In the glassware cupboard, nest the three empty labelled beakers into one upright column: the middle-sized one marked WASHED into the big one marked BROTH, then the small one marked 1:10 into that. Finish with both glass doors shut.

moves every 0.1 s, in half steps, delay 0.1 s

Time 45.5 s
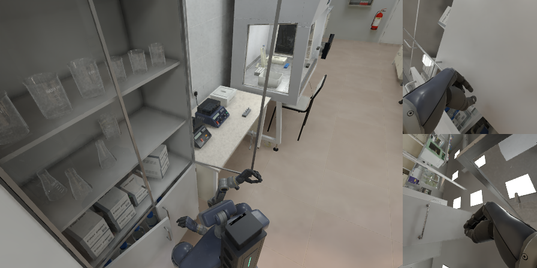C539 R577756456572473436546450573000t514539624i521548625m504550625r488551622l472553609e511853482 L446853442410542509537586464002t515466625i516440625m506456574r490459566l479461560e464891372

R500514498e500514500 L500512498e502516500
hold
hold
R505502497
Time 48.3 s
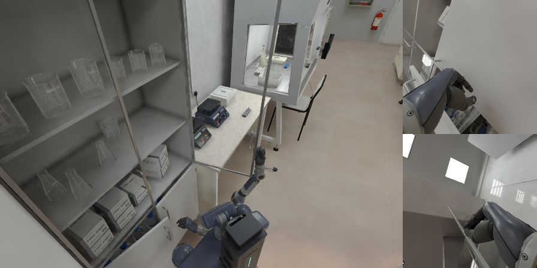C539 R584732494478419446507444582000t514539624i521548625m504550625r488551622l472553609e557858494 L447855442410542509537586464002t515466625i516440625m506456574r490459566l479461560e464896373

R434508541504506472500
R438510532507506475500e483492504
R450510524507504479500e485492505
R464510517505502485500
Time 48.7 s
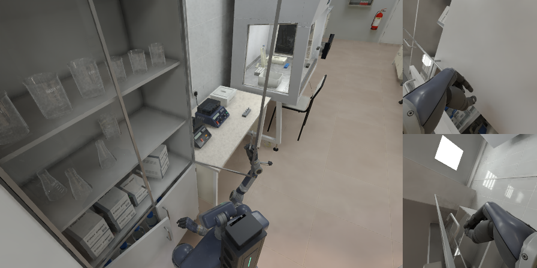C539 R569735503460428444499439580000t514539624i521548625m504550625r488551622l472553609e553856495 L447855442410542509537586464002t515466625i516440625m506456574r490459566l479461560e464896372

R480504508504502491500
hold
hold
R500500498
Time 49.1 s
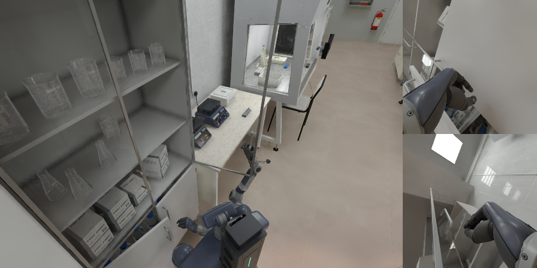C539 R565736505455431443496438578000t514539624i521548625m504550625r488551622l472553609e552855496 L447855442410542509537586464002t515466625i516440625m506456574r490459566l479461560e464896372

hold
Re487496503
Ri500502500e474488507
R499496496e470486506
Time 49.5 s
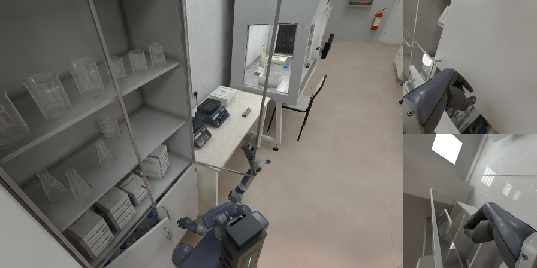C539 R565736505455431443496438578000t514539624i521548625m504550625r488551622l472553609e551855496 L447855442410542509537586464002t515466625i516440625m506456574r490459566l479461560e464896373

R492496480e486500499
R484498460e500516492
R483498457
R484496462500502500500t501504499
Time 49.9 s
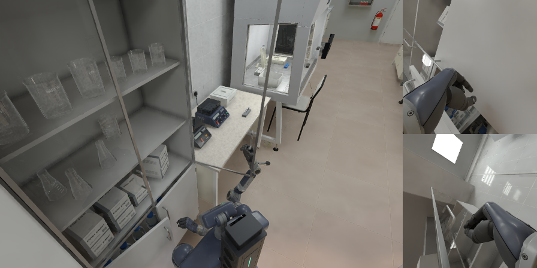C539 R563736500455431443496438578000t514539624i521548625m504550625r488551622l472553609e548855496 L447855442410542509537586464002t515466625i516440625m506456574r490459566l479461560e464895372

R485494466500504498500
R484492470499504496500
R482488470499506494500
R478486469502508492500
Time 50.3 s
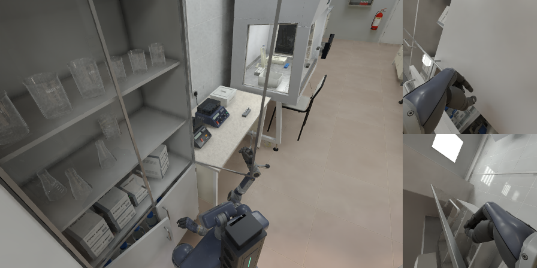C539 R560735493452431445497439579000t514540624i521549625m504550625r488551622l472553609e550857495 L447855442410542509537586464002t515466625i516440625m506456574r490459566l479461560e464895372

R473482465502512492500
R469480465500514490500t501503499
R466478460499514487500
R462476457499514487500e530474511
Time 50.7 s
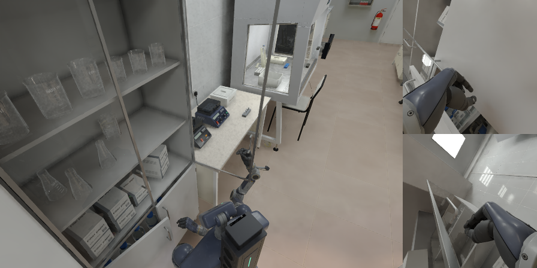C539 R553731486442436450500439579000t514540624i521549625m504550625r488551622l472553609e554855496 L447855442410542509537586464002t515466625i516440625m506456574r490459566l479461560e464895372

R458476458499516485500e528468512
R454478457499518485500i501502500
R448478454501518486500
R445478453501518484500
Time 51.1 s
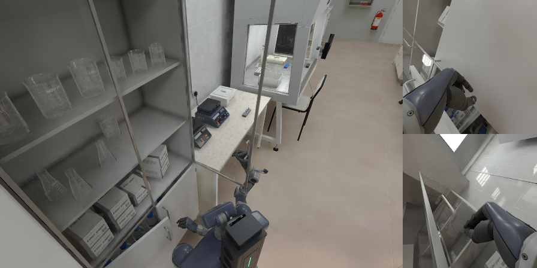C539 R543727478430442458503439579000t514540623i522549625m504550625r488551622l472553609e562848499 L447855442410542509537586464002t515466625i516440625m506456574r490459566l479461560e464895372

R438478454500518482500t500502499i500502500
R434482455500518482500i500502500e522430513
R430486454502518482500e516426510
R427488458504518480500e513424507
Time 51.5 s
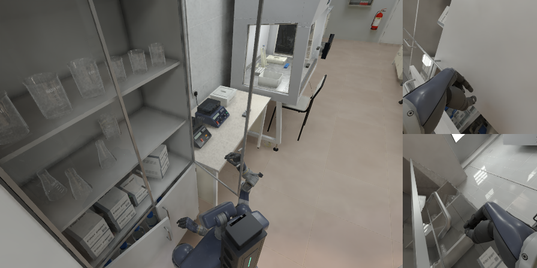C539 R529723468418453469506438578000t513540623i522549625m504550625r488551622l472553609e568834501 L447855442410542509537586464002t515466625i516440625m506456574r490459566l479461560e464895372

R427492460506516481500
R424496463506516481500
R423500467506514481500
R422504471508512481500e491438496
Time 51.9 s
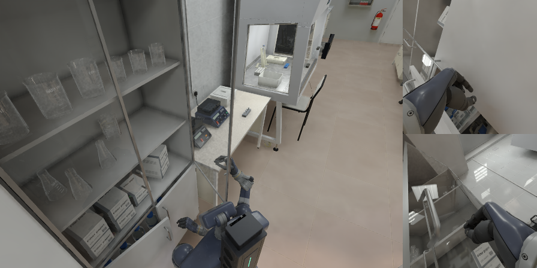C539 R512722461408467478506434574000t513540623i522548625m504550625r488551622l472553609e570818502 L447855442410542509537586464002t515466625i516440625m506456574r490459566l479461560e464896373

R423510475510510482500t501503499e463450500
R423514479510510480500e437462507
R422520481512508480500e446472505
R422524483516506481500e457482501
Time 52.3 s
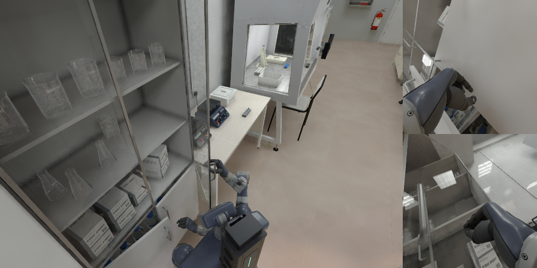C539 R494726456403482483502428569000t514540623i522548625m504550625r488551622l472553609e563806502 L447855442410542509537586464002t515466625i516440625m506456574r490459566l479461560e464896373

R425528486519506479500e465488501
R429532489519504479500t501509498i500499499m500498500e467496501
R434534492518502481500t503517494i499494497m500496498e471508504
R440534495518500483500t503520492i499492496m500495498
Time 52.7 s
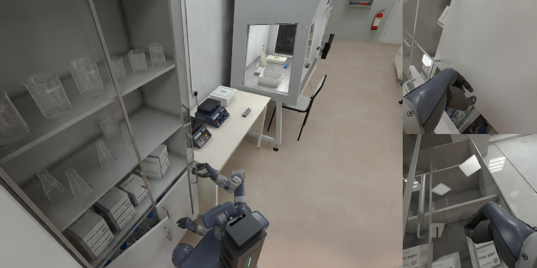C539 R478733454401499486492419558000t513541623i522548625m504549625r488551622l472553609e554803503 L447855442410542509537586464002t515466625i516440625m506456574r490459566l479461560e464895372

R445532498517498485500t504519492i499492496
R451532498517498487500
R457532499515498489500
R464528498515498489500t504516493i498495497
